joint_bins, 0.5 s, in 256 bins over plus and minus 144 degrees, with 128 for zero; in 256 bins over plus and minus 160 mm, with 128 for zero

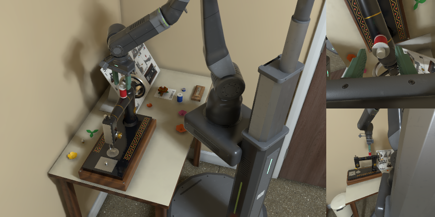R joints -55 25 97 0 58 127, 354 304 326, 0 -1 -100, 95 31 0, 50. Torso joints 531. Base. Camera -649 907 1231, 58 -47 -67, -63 -77 0

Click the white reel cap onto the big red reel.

128 126 127 128 131 128 115 128 128 128 128
